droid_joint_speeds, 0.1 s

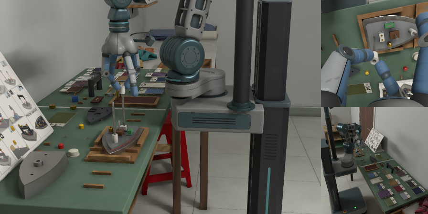R joints -65 31 -25 134 0 70 -1, 300 267 171, 0 0 -100, 81 58 0, 10, tips 0 -15 157, 97 0 156, 0 14 157, -98 0 155. Torso joints 581. Base. Camera -12 1470 493, 15 -94 -31, -99 -15 -2

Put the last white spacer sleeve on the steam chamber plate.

[0.00, 0.00, 0.02, 0.06, 0.00, -0.09, 0.01, 1.00, 0.000, 0.000, 0.000, 0.000, 0.000, 0.000, 0.000, 0.000, 0.000, 0.000, 0.000, 0.000, 0.000, 0.000, 0.000, 0.00]
